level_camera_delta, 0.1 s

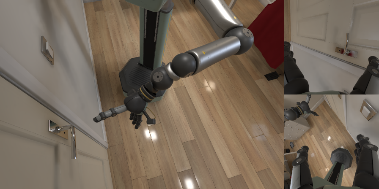R -200 319 584, 13 84 -53, -93 29 22, 126, tips 0 -75 145, 23 74 147, 0 74 147, -23 74 147. L -88 558 163, -67 56 -48, -54 -82 -20, 126, tips 0 103 125, 23 -102 129, 0 -102 129, -23 -102 129. Camera 1590, 1 89 45, 100 -1 0

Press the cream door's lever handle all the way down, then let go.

R500500500500500500500 L469514482509492503500t500500500i500499500m500499500r500499500
